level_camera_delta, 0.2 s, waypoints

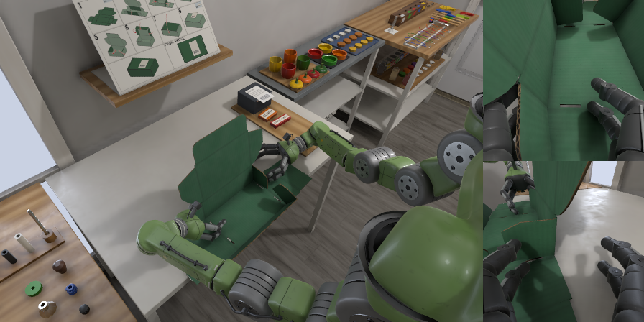R 100 860 795, -86 28 -42, -44 0 90, 104, tips 19 -63 146, 18 57 147, -18 57 147, -18 -57 147. L -74 869 570, 52 57 63, 73 8 -68, 70, tips 19 43 147, 18 -43 146, -18 -43 146, -18 42 147. Base. Camera 1703, 2 72 69, 100 -3 0

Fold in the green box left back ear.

R523498508502497498522t500489501i500518499m500518499r500482499 L502511500502500502485t500500500i500507499m500499500r500482499 B500500500
